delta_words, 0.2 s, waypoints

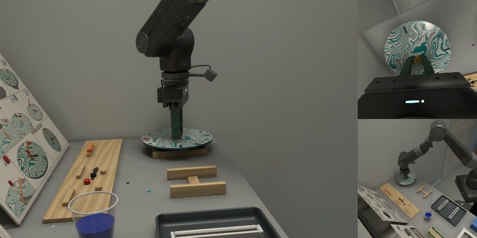R -11 229 838, 0 100 0, -16 0 -99, 29. Camera 275, -1 23 97, 100 3 0

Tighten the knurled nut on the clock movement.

R right 0 ccw 29
